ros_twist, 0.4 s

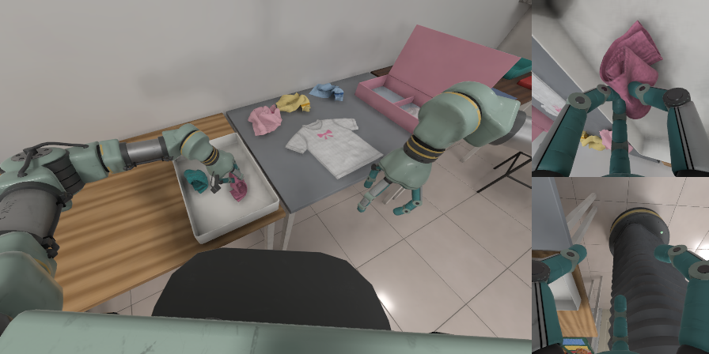R 377 -259 1000, -10 14 -98, -99 -6 10, 89, tips 0 -53 147, 46 26 146, -46 26 147. L 543 128 859, 23 -39 -89, -45 77 -45, 5, tips 0 18 146, 5 -4 145, -5 -4 146. Base. Head 3 52. Camera 102 3 1425, 62 3 -79, 5 -100 0

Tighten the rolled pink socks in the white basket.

right_twist: {linear: {x: 0.000, y: 0.001, z: 0.000}, angular: {x: 0.00, y: 0.00, z: 0.00}}
right_gripper: {position: 0.090}
right_thumb: {thumb_x: 0.000, thumb_y: 0.000, thumb_z: 0.000}
right_index: {index_x: 0.000, index_y: 0.000, index_z: 0.000}
right_middle: {middle_x: 0.000, middle_y: 0.000, middle_z: 0.000}
left_twist: {linear: {x: -0.012, y: 0.016, z: -0.004}, angular: {x: -0.36, y: -0.24, z: 0.18}}
left_gripper: {position: 0.000}
left_thumb: {thumb_x: 0.000, thumb_y: 0.000, thumb_z: 0.000}
left_index: {index_x: 0.000, index_y: 0.000, index_z: 0.000}
left_middle: {middle_x: 0.000, middle_y: 0.000, middle_z: 0.000}
cmd_vel: {linear: {x: 0.000, y: 0.000}, angular: {z: 0.000}}
head: {pan: 0.00, tilt: 0.00}
